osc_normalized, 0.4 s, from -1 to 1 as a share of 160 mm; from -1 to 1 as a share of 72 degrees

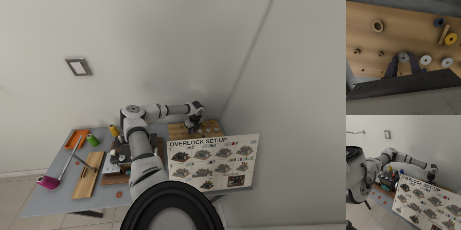R 746 -141 29, 0 1 -100, 45 -89 0, 29. Base. Camera 250 -1 715, 69 -1 -72, -1 -100 0

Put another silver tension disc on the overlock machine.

[-0.006, 0.006, 0.068, 0.000, 0.000, 0.000, 0.99, 0.000, 0.000, 0.000]
